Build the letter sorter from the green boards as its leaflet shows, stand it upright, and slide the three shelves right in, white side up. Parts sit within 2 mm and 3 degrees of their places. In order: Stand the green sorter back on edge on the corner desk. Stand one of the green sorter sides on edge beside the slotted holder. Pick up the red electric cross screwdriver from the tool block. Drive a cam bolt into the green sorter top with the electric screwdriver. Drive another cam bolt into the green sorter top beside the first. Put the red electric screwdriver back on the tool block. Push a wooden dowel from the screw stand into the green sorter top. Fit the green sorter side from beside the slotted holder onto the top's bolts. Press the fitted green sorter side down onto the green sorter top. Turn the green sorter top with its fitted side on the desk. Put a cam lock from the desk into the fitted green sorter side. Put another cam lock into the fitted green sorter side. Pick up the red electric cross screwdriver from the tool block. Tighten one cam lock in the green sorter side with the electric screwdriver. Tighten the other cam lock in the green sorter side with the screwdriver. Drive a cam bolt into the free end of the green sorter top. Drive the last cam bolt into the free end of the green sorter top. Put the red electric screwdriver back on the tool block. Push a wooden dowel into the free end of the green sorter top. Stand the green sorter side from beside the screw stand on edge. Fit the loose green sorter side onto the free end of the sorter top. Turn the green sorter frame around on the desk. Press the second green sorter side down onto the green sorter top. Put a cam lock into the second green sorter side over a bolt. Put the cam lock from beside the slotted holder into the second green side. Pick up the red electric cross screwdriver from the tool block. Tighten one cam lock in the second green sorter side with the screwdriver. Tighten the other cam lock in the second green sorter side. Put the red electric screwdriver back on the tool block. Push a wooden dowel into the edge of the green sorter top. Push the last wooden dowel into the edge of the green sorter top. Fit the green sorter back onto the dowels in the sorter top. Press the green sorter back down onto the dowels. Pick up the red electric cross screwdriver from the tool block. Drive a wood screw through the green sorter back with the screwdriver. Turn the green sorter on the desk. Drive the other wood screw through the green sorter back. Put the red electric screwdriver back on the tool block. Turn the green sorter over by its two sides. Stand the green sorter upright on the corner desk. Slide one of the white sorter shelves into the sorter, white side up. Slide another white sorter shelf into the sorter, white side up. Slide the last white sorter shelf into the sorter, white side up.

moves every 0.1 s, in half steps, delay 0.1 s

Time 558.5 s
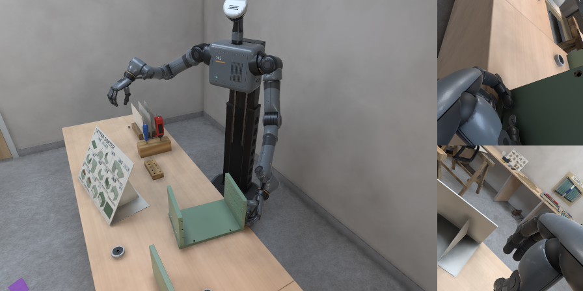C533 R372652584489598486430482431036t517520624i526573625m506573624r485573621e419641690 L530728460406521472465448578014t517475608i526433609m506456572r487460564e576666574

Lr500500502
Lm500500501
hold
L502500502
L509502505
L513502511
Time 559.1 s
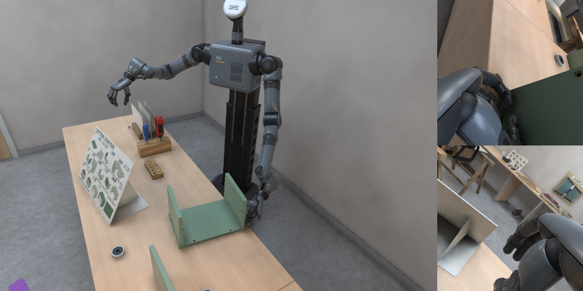C533 R372652584489598486430482431036t517520624i526573625m506573624r485573621e419641690 L530728460406521472465448578014t517475608i526433609m506456575r487460566e576667574

L507496521
L495492529
L487492524
L484494514
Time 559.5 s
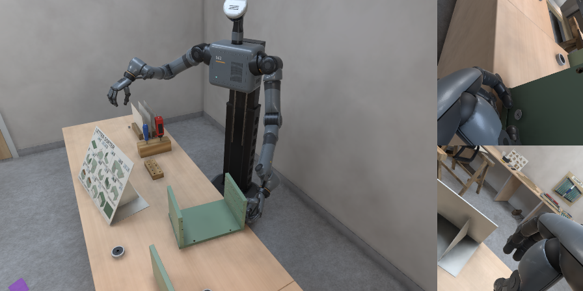C533 R372652584489598486430482431036t517520624i526573625m506573624r485573621e419641690 L531727465407521472465448578014t517475608i526433609m506456575r487460566e578670581

L485498506
L486500498
L487500495
L485500496
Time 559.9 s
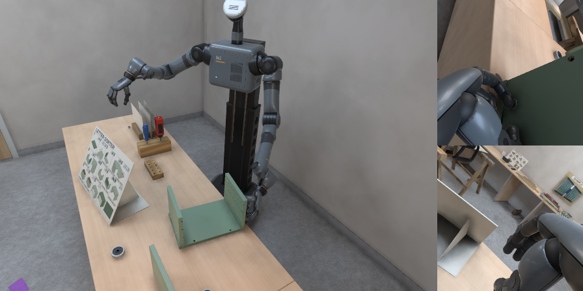C533 R372652584489598486430482431036t517520624i526573625m506573624r485573621e419641690 L528727466407521471464448578013t517475608i526434609m506456575r487460566e576670581

hold
hold
R498500500
hold
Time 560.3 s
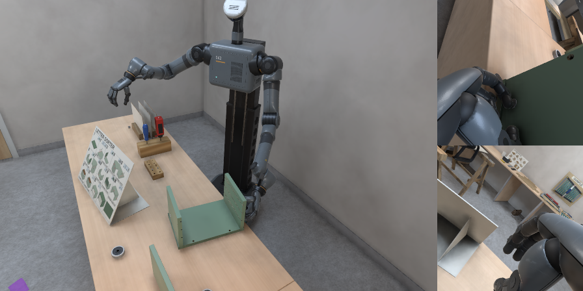C533 R372652584489598486430482431036t517520624i526573625m506573624r485573621e419641690 L527727465407521471464448578013t517475608i526434608m506456575r487460566e575670581

L500498502i500499501
L515496508
L536492514i500499501
L552476518
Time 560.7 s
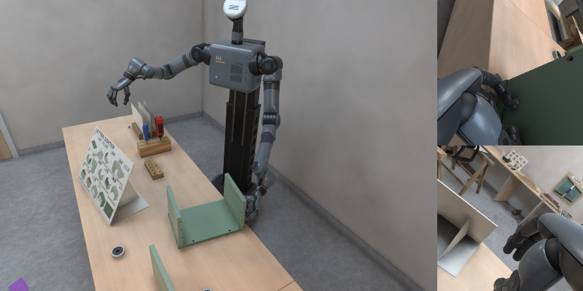C533 R372652584489598486430482431036t517520624i526573625m506573624r485573621e419641690 L529726466406521472465448578014t517475608i526433609m506456575r487460566e576670582

L557454519i500500499
L545430521
L529410521
L516394520
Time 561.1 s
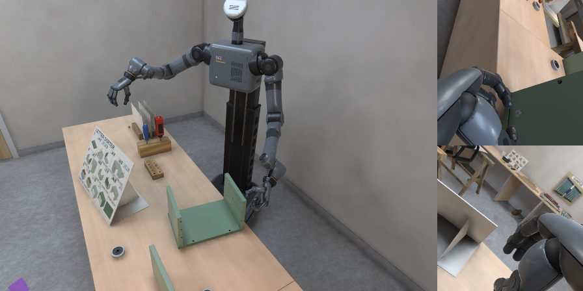C533 R372652585489598486430482431036t517520624i526573625m506573624r485573621e419641690 L539714471407522472464448578014t517475608i526433609m506456575r487460566e583672591

L510386519
L510384519
L512382519
R502500500 L510382519
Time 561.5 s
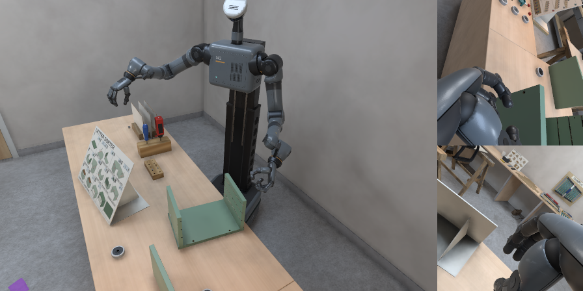C533 R372652584489598486430482431036t517520624i526573625m506573624r485573621e419641690 L543686476407522471464448577014t517475608i526433609m506456575r487460566e587673600

L510382519
L508392517
L508406515
L505428511
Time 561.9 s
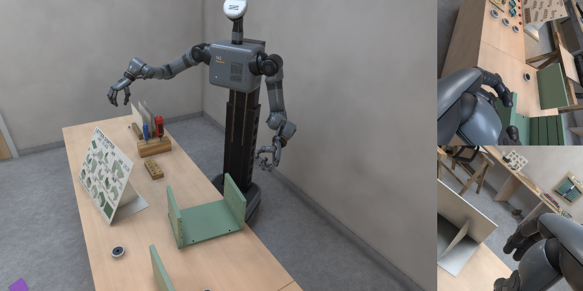C533 R372652584489598486430482431036t517520624i526573625m506573624r485573621e419641690 L545663480407522471464448578014t517475608i526433609m506456575r487460566e590672599

L503456506
L502478502
hold
L500500500
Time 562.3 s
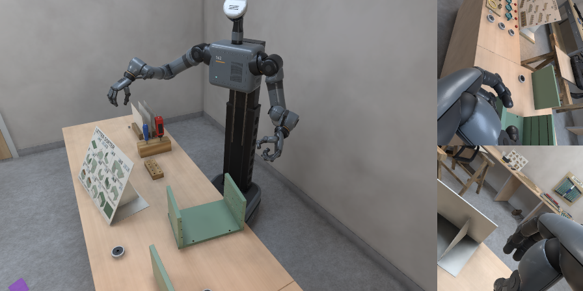C533 R372652584489598486430482431036t517520624i526573625m506573624r485573621e419641690 L545657481406521472465448578014t517475608i526433609m506456575r487460566e591672597

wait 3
B500500499
B500500495
B500500490
B500500484
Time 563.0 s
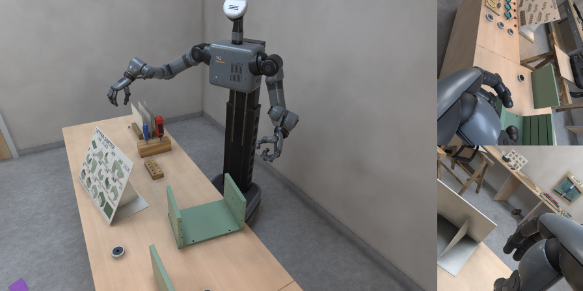C533 R372652586489598486429482432036t517520624i526573625m506573624r485573621e420641692 L543657481406521473466448578014t517475608i526433609m506456575r487460566e590672596

B500500480
R498500502 L498500500 B500500476
L498500500 B500500471
B500500467
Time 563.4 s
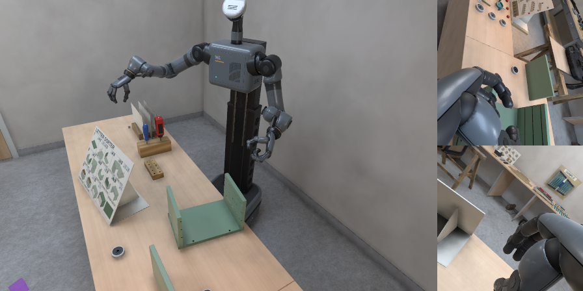C533 R368652596488598487425482436036t517520624i526573625m506573624r485573621e422641697 L533657480405521479470448580014t517475608i526433609m506456575r487460566e588672594

B500500463
R500500502 B500500459
B500500455
L498500500 B500500451
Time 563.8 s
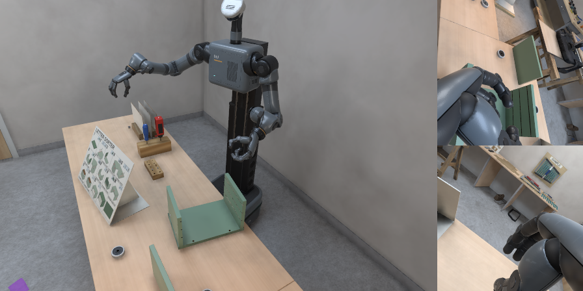C533 R362652619486598489417482447036t517520624i526573625m506573624r485573621e430641713 L509657482403521492482448583014t517475608i526433609m506456575r487460566e578672586

B500500447
B500500443
R500500502 B500500440
L500498502 B500500436
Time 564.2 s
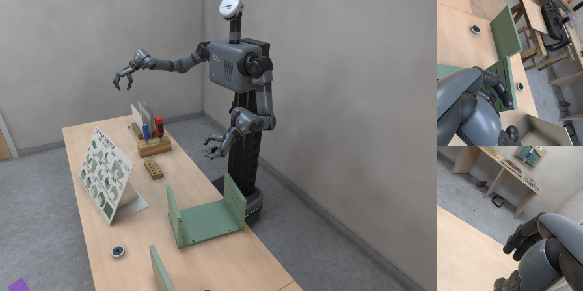C533 R359652649485598491409482462036t517520624i526573625m506573624r485573621e442641730 L480657488403521509496448585014t517475608i526433609m506456575r487460566e566672579

B500500433
B500500429
L500500500 B500500427
B500500425
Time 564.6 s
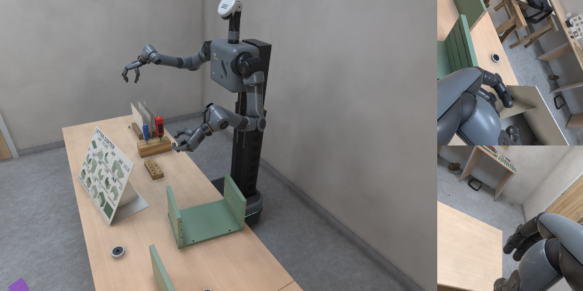C533 R362652686483598494403482482036t517520624i526573625m506573624r485573621e461641747 L447657503407521529514448584014t517475608i526433609m506456575r487460566e550672574

L500500500 B500500422
B500500420
R500498502 B500500418
B500500417
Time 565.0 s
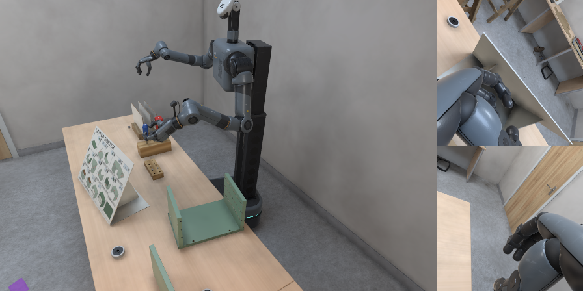C533 R373652721482598498402482502036t517520624i526573625m506573624r485573621e479641759 L418657524415521548532448579014t517475608i526433609m506456575r487460566e536672572

B500500415
B500500414
R502500500 B500500414
B500500413
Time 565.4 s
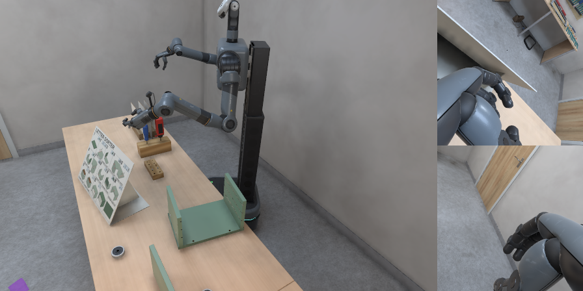C533 R400652764483598503406482530036t517520624i526573625m506573624r485573621e516641770 L386657563432521570553448567014t517475608i526433609m506456575r487460566e511672575

B500500413
B500500413
B500500414
L500500500 B500500414
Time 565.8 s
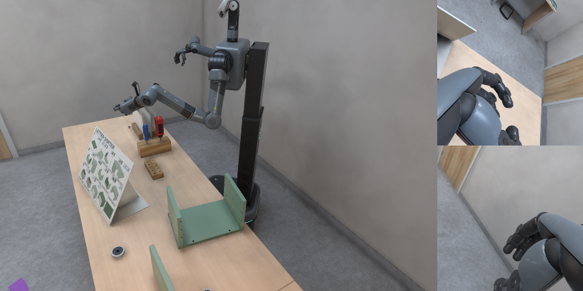C533 R429652791484598507416482551036t517520624i526573625m506573624r485573621e539641771 L370657599450521584567448553014t517475608i526433609m506456575r487460566e496672581

B500500415
B500500416
B500500417
B500500418
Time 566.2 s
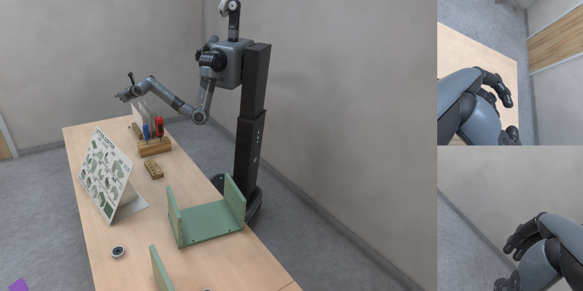C533 R473652815486598511434482573036t517520624i526573625m506573624r485573621e577641763 L361657648476521595579448531014t517475608i526433609m506456575r487460566e475672596

B500500421
B500500424
B500500426
B500500428
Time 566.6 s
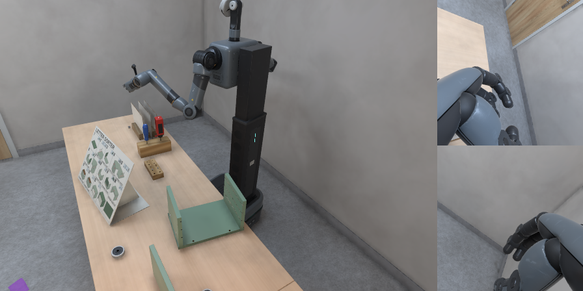C533 R514652824489598514453482587036t517520624i526573625m506573624r485573621e602641749 L365657688499521598585448512014t517475608i526433609m506456575r487460566e464672611

B500500431
B500500434
R498500500 B500500438
L500500498 B500500441
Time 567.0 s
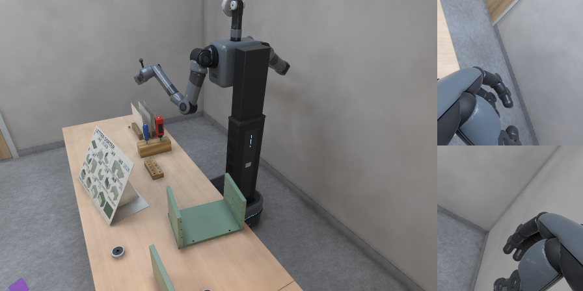C533 R545652825492598516469482594036t517520624i526573625m506573624r485573621e616641737 L374657718517521596585448497014t517475608i526433609m506456575r487460566e458672622

B500500444
B500500448
L500498498 B500500452
B500500457
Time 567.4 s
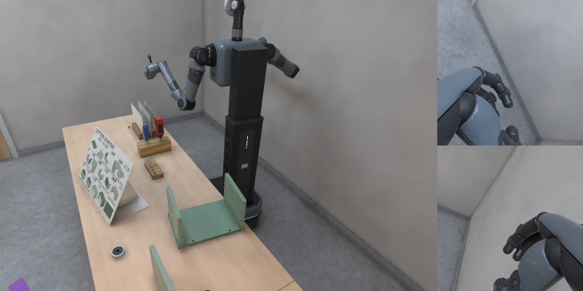C533 R577652820495598517487482598036t517520624i526573625m506573624r485573621e632641718 L389657746534521591583448481014t517475608i526433609m506456575r487460566e454672639

B500500461
B500500465
R498500500 L498500498 B500500469
B500500474
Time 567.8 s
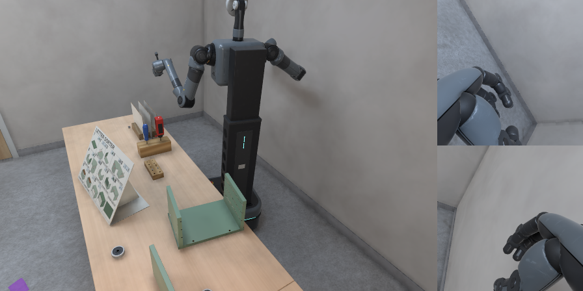C533 R593652815497598518497482598036t517520624i526573625m506573624r485573621e637641709 L399657759543521588581448473014t517475608i526433609m506456575r487460566e453672645

B500500478
B500500482
R496498500 L498500498 B500500487
B500500492
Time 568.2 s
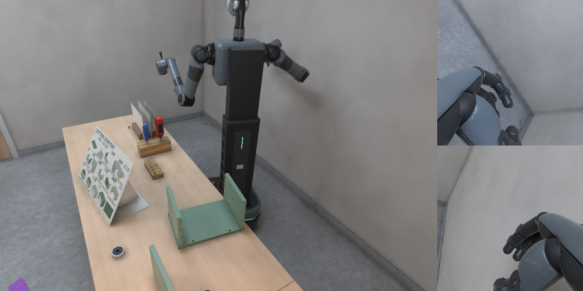C533 R603652810498598518503482598036t517520624i526573625m506573624r485573621e641641701 L406657767549521585579448467014t517475608i526433609m506456575r487460566e452672651

hold
R500500500 B503500506
B508500519
L498502500 B515501535
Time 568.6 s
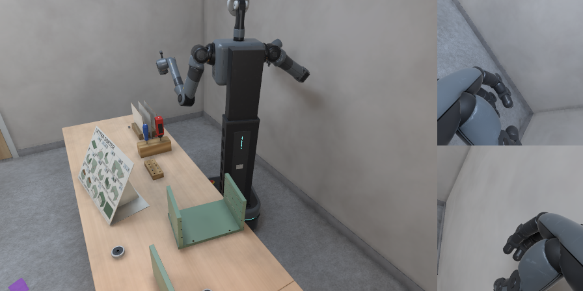C533 R603652811498598518503482598036t517520624i526573625m506573624r485573621e642641701 L406656768549521585579448467014t517475608i526433609m506456575r487460566e452672652

R495502505 B521501548
B525501558
R495502505 L496504502 B528502565
R498500500 L498500496 B531502572
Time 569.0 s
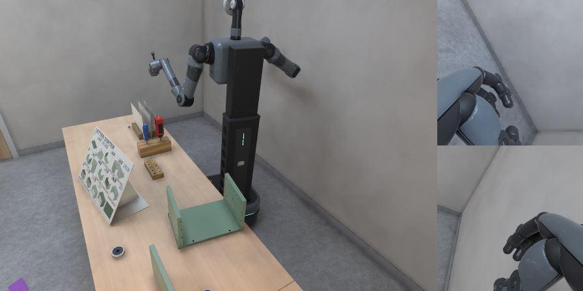C533 R575652830495598517488482598036t517520624i526573625m506573624r485573621e632641723 L387657757535521591583448480014t517475608i526433609m506456575r487460566e451672650

L498500496500498500500 B532502572
R498498498 B532502570
B531502568
B528502562
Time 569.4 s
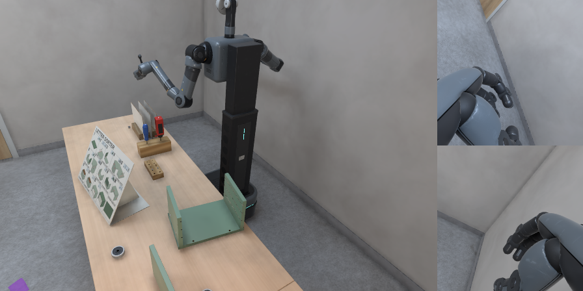C533 R524652849492598516465482592036t517520624i526573625m506573624r485573621e602641764 L360657732511521597585448502014t517475608i526433609m506456575r487460566e449672644

B524501552
R504498498 B519501541
R506498497 L504496500 B513501528
B506500514
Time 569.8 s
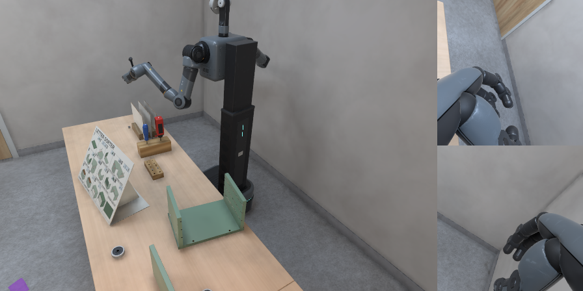C533 R497652855490598514454483587036t517520624i526573625m506573624r485573621e587641778 L349657718499521598584448512014t517475608i526433609m506456575r487460566e448672641

R508498499 L504498502500502500500
hold
hold
hold
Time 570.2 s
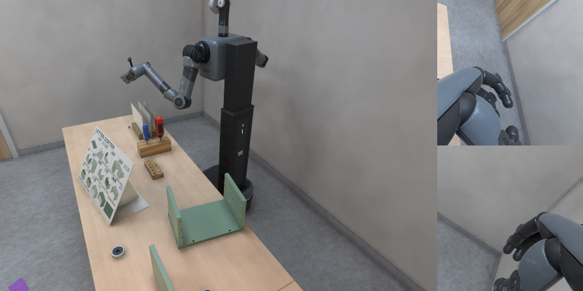C533 R496652855489598514453482586036t517520624i526573625m506573624r485573621e584641780 L349657716499521598584448513014t517475608i526433609m506456575r487460566e447672641

hold
hold
hold
L502498496
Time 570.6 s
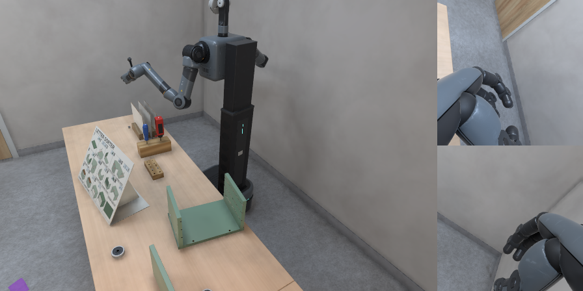C533 R495652855490598514453482586036t517520624i526573625m506573624r485573621e584641780 L348657717499521598584448513014t517475608i526433609m506456575r487460566e447672641

L506496481496508504500
L509494461493516509500
L516488432488524514500
L523482409484534518500
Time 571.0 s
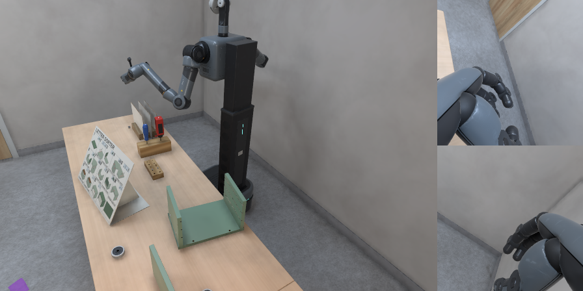C533 R495652855489598514452482586036t517520624i526573625m506573624r485573621e584641780 L350656711505525597587452508014t517475608i526433609m506456575r487460566e447670636

L530474396481540522500
L529468392479542525500
L528462394479544527500
R502500502 L526456400477546527500
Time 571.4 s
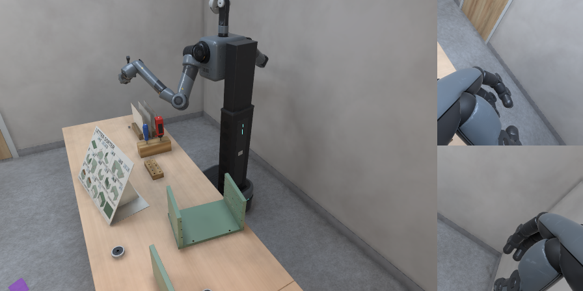C533 R495652855489598514452482586036t517520624i526573625m506573624r485573621e584641780 L358650684528545585594470484014t517475608i526433609m506456575r487460566e447660615

L520436411473546527500
L510418428471542526500
L490404467467530514500
L469400512466514500500
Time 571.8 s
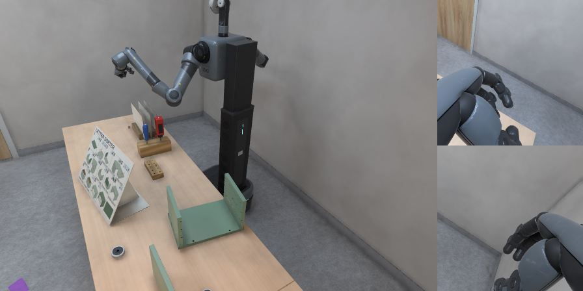C533 R495652855489598514452482586036t517520624i526573625m506573624r485573621e584641780 L361637669540565565591480464014t517475608i526433609m506456575r487460566e440651607

L452418550464496484500
L444452569464482472500
L447490565466472468500
L456524550468464466500
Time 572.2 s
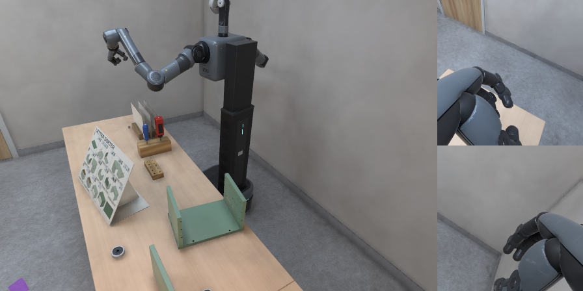C533 R495652855490598514453482586036t517520624i526573625m506573624r485573621e584641780 L350623681549573547587455480014t517475608i526433609m506456575r487460566e413623608

R500500498 L463556531467462464500
L470578516466462466500
L476596503466462470500
R498500500 L483608494466462472500
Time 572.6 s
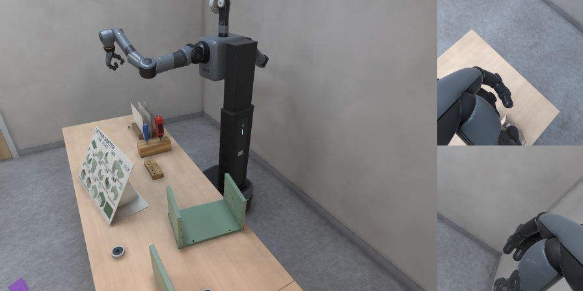C533 R495652855489598514453482586036t517520624i526573625m506573624r485573621e584641780 L343639685556571543572433518014t517475608i526433609m506456575r487460566e405612614

L492614487467464476500
L498614480467468480500
R502498500 L503616475468470484500
L505614475468470488500
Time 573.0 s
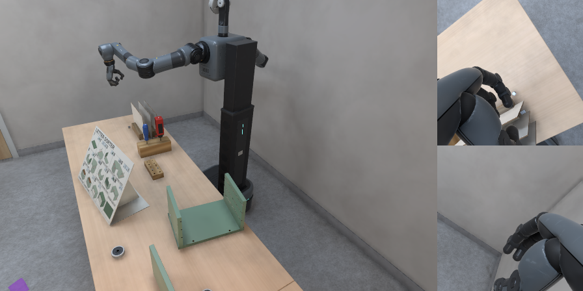C533 R495652855489598514452482586036t517520624i526573625m506573624r485573621e584641780 L342664680557571540551431551014t517475608i526433609m506456575r487460566e402617620

R502500500 L509614473469470492500
L511614473467470494500
L513612472464470498500
L515612474462468502500
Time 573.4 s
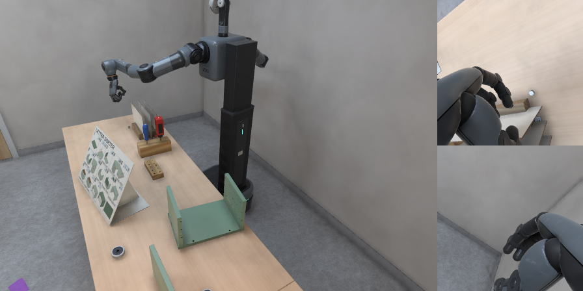C533 R495652855489598514452482586036t517520624i526573625m506573624r485573621e584641780 L344687675554577535534442574014t517475608i526433609m506456575r487460566e402624624

L519612476460466505500
L522610479457464507500
L520600484457464511500
L519588490461466513500
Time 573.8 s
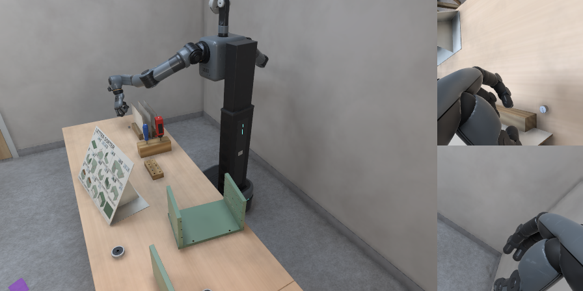C533 R495652855489598514452482586036t517520624i526573625m506573624r485573621e584641780 L348714669541589520510473596014t517475608i526433609m506456575r487460566e403637634

L515566492469474512500
L509542495481484508500
L506520497490492503500
L502506500
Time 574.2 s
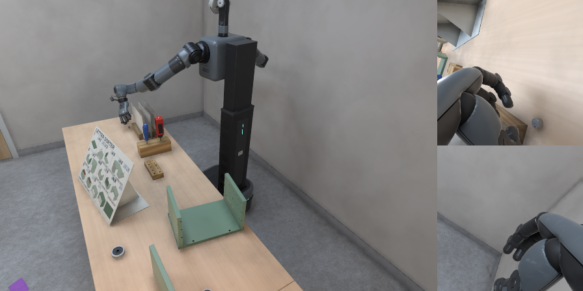C533 R495652855489598514452482586036t517520624i526573625m506573624r485573621e584641780 L350724667534593511497490599014t517475608i526433609m506456575r487460566e404642642

L500500498
hold
R498500500 L500502500
L500514504
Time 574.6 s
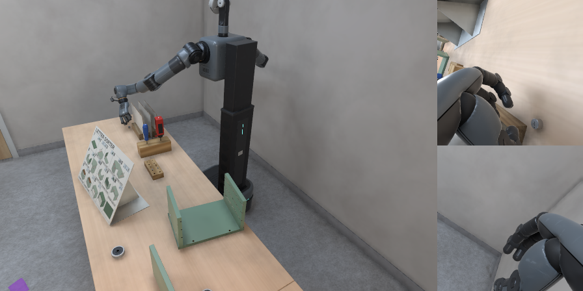C533 R495652855489598514452482586036t517520624i526573625m506573624r485573621e584641780 L350724667534593511497490599014t517475608i526433609m506456575r487460566e404642642

R502500500 L501528508
L501534508
L501532506
L500526504
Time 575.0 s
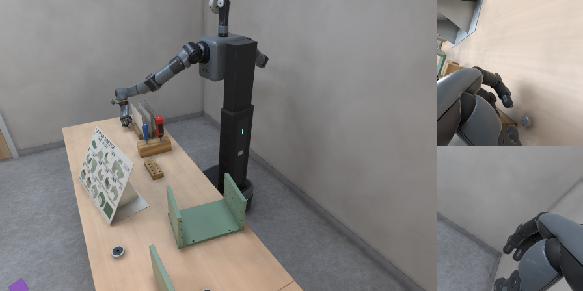C533 R495652855489598514452482586036t517520624i526573625m506573624r485573621e584641780 L350731668534593511497490599014t517475608i526433609m506456575r487460566e404645648

L500520500
L500510500
L500504500500500502500
hold
